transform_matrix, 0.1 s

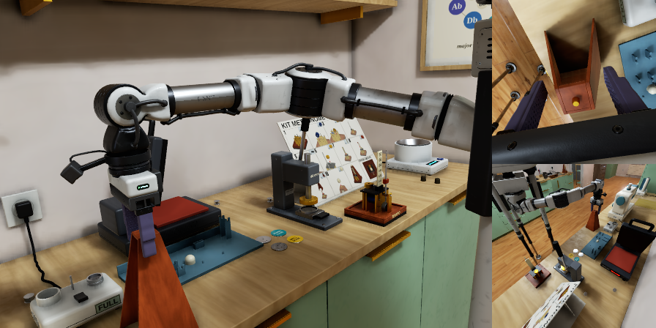R 369 609 180, 0 0 -100, 94 33 0, 69. Camera -248 562 446, 95 -22 -24, -24 -97 -7
matrix: -0.334 0.943 0.004 0.369 0.943 0.334 -0.001 0.609 -0.002 0.003 -1.000 0.180; gripper: 0.069

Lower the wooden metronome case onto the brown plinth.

matrix: -0.334 0.943 0.003 0.369 0.943 0.334 -0.001 0.609 -0.002 0.003 -1.000 0.172
